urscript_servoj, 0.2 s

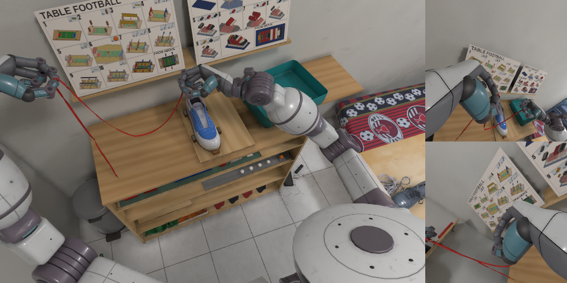R joints 98 25 -42 108 61 -46 95, 769 146 1206, -8 99 -14, 100 8 0, 0, tips 24 50 133, 29 64 135, 9 56 78. L joints 112 50 -9 76 96 -98 44, 738 439 1372, -3 -86 -50, -100 5 -2, 0, tips 25 -49 133, 29 -64 135, 9 -56 78. Torso joints 315. Base. Camera 176 271 1826, 51 -20 -84, -37 -93 0
servoj([1.7033, 0.4312, -0.7337, 1.8820, 1.0571, -0.8089, 1.6504]) # right
rq_move(255) # right
set_thumb([0.024, 0.050, 0.133]) # right
set_index([0.029, 0.064, 0.135]) # right
set_middle([0.009, 0.056, 0.078]) # right
servoj([1.9599, 0.8747, -0.1507, 1.3184, 1.6741, -1.7153, 0.7716]) # left
rq_move(255) # left
set_thumb([0.025, -0.049, 0.133]) # left
set_index([0.029, -0.064, 0.135]) # left
set_middle([0.009, -0.056, 0.078]) # left
set_torso([0.315])
set_base([0.000, 0.000, 0.0000])

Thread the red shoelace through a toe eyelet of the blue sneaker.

rq_move(254) # right
set_thumb([0.025, 0.059, 0.128]) # right
set_index([0.030, 0.055, 0.130]) # right
set_middle([0.009, 0.056, 0.079]) # right
set_thumb([0.025, -0.054, 0.130]) # left
set_index([0.029, -0.059, 0.133]) # left
set_base([0.000, 0.000, -0.0002])
